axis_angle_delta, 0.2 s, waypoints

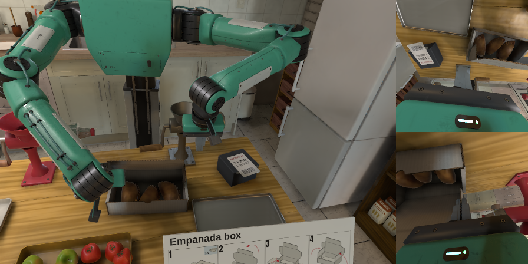R 558 -14 128, -74 -6 -67, 11 -99 -3, 2. L 532 259 236, -25 -1 -97, 5 -100 0, 0. Base. Camera 1142 189 717, -82 8 -57, 6 100 7

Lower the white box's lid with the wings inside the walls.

right position: 0.0 0.0 0.0; rotation: -0.35 0.86 0.37 0.7; gripper: 0.3
left position: 0.0 -4.2 0.4; rotation: -0.22 -0.98 0.04 5.5; gripper: 0.4
base: 0.0 0.0 0.0
